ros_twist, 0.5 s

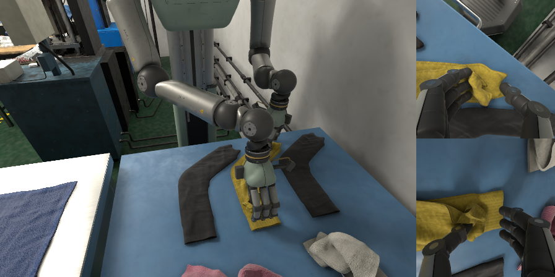R 593 63 871, 32 0 -95, 95 -1 32, 46, tips 0 -32 145, 23 31 147, 0 31 147, -23 31 147. L 326 225 863, 2 -3 -100, -52 85 -3, 47, tips 0 33 145, 23 -32 146, 0 -31 146, -23 -31 146. Base. Camera 898 -130 1378, -77 15 -62, 21 98 -2

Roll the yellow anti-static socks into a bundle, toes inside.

right_twist: {linear: {x: -0.010, y: -0.032, z: 0.092}, angular: {x: 0.00, y: 0.00, z: 0.00}}
right_gripper: {position: 0.046}
right_thumb: {thumb_x: 0.000, thumb_y: 0.000, thumb_z: 0.000}
right_index: {index_x: 0.000, index_y: 0.000, index_z: 0.000}
right_middle: {middle_x: 0.000, middle_y: 0.000, middle_z: 0.000}
right_ring: {ring_x: 0.000, ring_y: 0.000, ring_z: 0.000}
left_twist: {linear: {x: 0.000, y: -0.001, z: 0.039}, angular: {x: -0.03, y: -0.02, z: 0.00}}
left_gripper: {position: 0.047}
left_thumb: {thumb_x: 0.000, thumb_y: 0.000, thumb_z: 0.000}
left_index: {index_x: 0.000, index_y: 0.000, index_z: 0.000}
left_middle: {middle_x: 0.000, middle_y: 0.000, middle_z: 0.000}
left_ring: {ring_x: 0.000, ring_y: 0.000, ring_z: 0.000}
cmd_vel: {linear: {x: 0.000, y: 0.000}, angular: {z: 0.000}}
